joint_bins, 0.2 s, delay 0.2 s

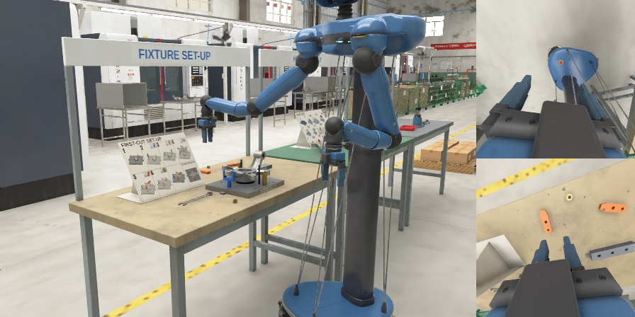R joints 55 46 54 0 -100 14, 428 -711 1038, 0 0 -100, -93 -36 0, 32. L joints 4 -31 141 0 -110 -4, 234 224 992, 0 0 -100, 0 -100 0, 94. Torso joints 806. Base. Camera 1273 1609 1432, -40 -89 -20, -91 41 -1

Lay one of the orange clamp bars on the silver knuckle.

128 129 127 128 129 128 86 126 128 128 128 128 129 255 128 128 127 128
